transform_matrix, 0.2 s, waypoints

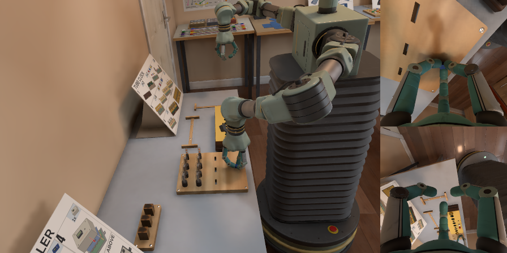R 395 -330 200, 0 0 -100, -71 71 0, 30, tips 0 -23 132, 20 11 133, -20 11 133. L 393 332 31, 0 0 -100, -51 -86 0, 7, tips 0 10 146, 12 -6 146, -10 -5 146. Base. Camera 441 1134 732, 11 -83 -54, -99 -6 -11
right matrix: -0.705 -0.709 0.002 0.395 -0.709 0.705 -0.002 -0.330 0.000 -0.003 -1.000 0.200; gripper: 0.030; thumb: 0.000 -0.023 0.132; index: 0.020 0.011 0.133; middle: -0.020 0.011 0.133
left matrix: 0.862 -0.507 0.000 0.393 -0.507 -0.862 0.000 0.332 0.000 0.000 -1.000 0.031; gripper: 0.007; thumb: 0.000 0.010 0.146; index: 0.012 -0.006 0.146; middle: -0.010 -0.005 0.146
base: 0.000 0.000 0.000

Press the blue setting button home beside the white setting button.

right matrix: -0.703 -0.711 -0.006 0.394 -0.711 0.703 0.001 -0.330 0.004 0.004 -1.000 0.200; middle: -0.019 0.012 0.133
left matrix: 0.862 -0.507 0.003 0.392 -0.507 -0.862 0.001 0.327 0.002 -0.003 -1.000 0.050; gripper: 0.000; thumb: 0.000 -0.006 0.136; index: -0.008 0.005 0.133; middle: 0.010 0.005 0.133
